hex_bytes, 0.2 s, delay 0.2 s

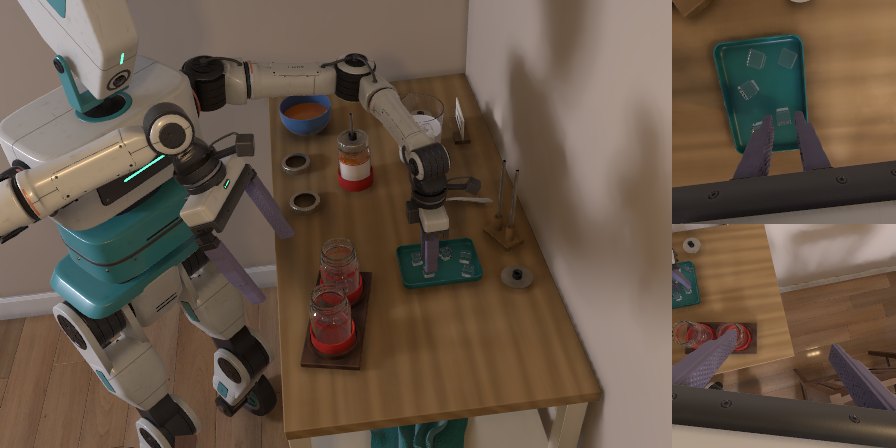R -162 791 788, 41 90 -11, -26 0 -97, 128. L 109 1114 1092, 0 100 0, 13 0 -99, 29. Base. Camera 1163, -5 67 74, 100 8 0

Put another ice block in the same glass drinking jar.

8008008008008008000007FD800831800800800C68800800800
